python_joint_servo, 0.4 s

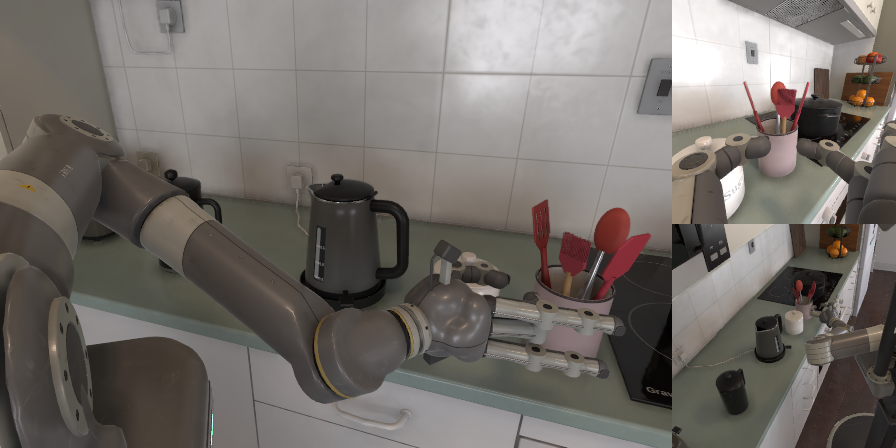R joints -102 86 -57 141 -161 71 -45, 563 247 168, 97 26 0, 26 -97 -4, 30, tips 0 -28 158, 30 125 157, 0 25 160, -30 125 157. Torso joints 845. Camera 211 -179 479, 21 89 -40, 97 -23 -1
arm.servo_j([-1.787, 1.493, -0.997, 2.457, -2.809, 1.238, -0.788])
arm.gripper.move(0.030)
arm.move_thumb(0.000, -0.028, 0.158)
arm.move_index(0.030, 0.125, 0.157)
arm.move_middle(0.000, 0.025, 0.160)
arm.move_ring(-0.030, 0.125, 0.157)
torso.move(0.845)

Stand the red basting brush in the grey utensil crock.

finish()
